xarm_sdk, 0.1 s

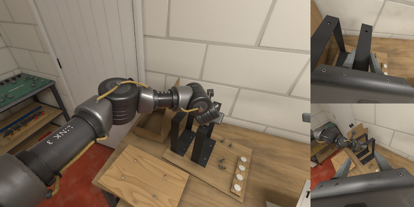R 482 -322 486, 66 56 -50, 64 -77 0, 70. L 700 -143 254, 70 -30 -64, -39 -92 0, 40. Base. Camera 136 15 724, 78 14 -60, 18 -98 0
right.set_servo_cartesian([481.5, -321.7, 485.8, -179.9, -60.3, 39.9])
right.set_gripper_position(542)
left.set_servo_cartesian([700.3, -143.4, 254.1, -179.8, -49.9, -23.2])
left.set_gripper_position(308)
base.move(0.0, 0.0, 0.0)

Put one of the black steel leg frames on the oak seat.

right.set_servo_cartesian([481.5, -321.4, 485.9, -179.9, -60.3, 40.0])
left.set_servo_cartesian([700.4, -142.7, 258.4, -179.9, -49.8, -23.2])
left.set_gripper_position(0)
base.move(0.1, 0.0, 0.0)
